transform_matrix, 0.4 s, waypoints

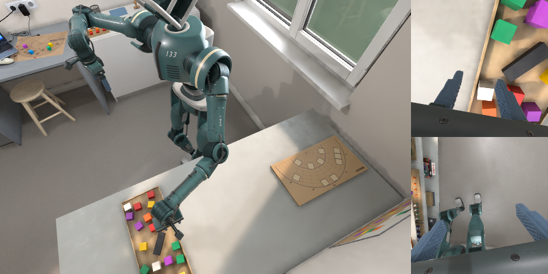R 348 -229 355, 0 0 -100, 0 -100 0, 110. L 528 424 75, 0 1 -100, 95 -33 0, 52. Base. Camera 546 685 1050, -38 -40 -83, -70 72 -3
right matrix: 1.000 0.000 0.001 0.348 0.000 -1.000 0.002 -0.229 0.001 -0.002 -1.000 0.355; gripper: 0.110
left matrix: 0.325 0.946 -0.001 0.528 0.946 -0.325 0.006 0.424 0.005 -0.003 -1.000 0.075; gripper: 0.052
base: 0.000 0.000 0.000

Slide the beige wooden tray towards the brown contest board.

right matrix: 1.000 0.000 0.000 0.348 0.000 -1.000 0.002 -0.229 0.000 -0.002 -1.000 0.355
left matrix: 0.313 0.950 0.006 0.530 0.950 -0.313 0.005 0.425 0.007 0.004 -1.000 0.061; gripper: 0.020
